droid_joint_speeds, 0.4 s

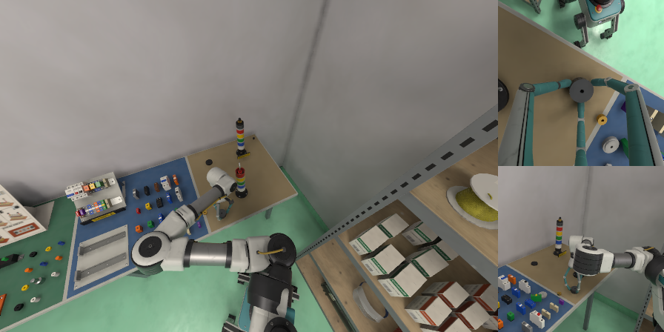R joints 112 -23 103 137 81 87 29, 378 -375 18, -3 22 -97, 78 62 11, 47, tips 0 -29 199, 26 15 200, -26 15 199. Torso joints 233. Base. Head -74 53. Camera 131 -77 948, 17 -58 -80, -96 -28 0

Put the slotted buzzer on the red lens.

[0.08, -0.01, -0.11, -0.02, -0.15, 0.05, 0.03, 0.83, 0.000, 0.013, -0.006, -0.021, -0.012, -0.006, 0.020, -0.014, -0.006, 0.000, 0.000, 0.000, 0.000, 0.00, 0.00]
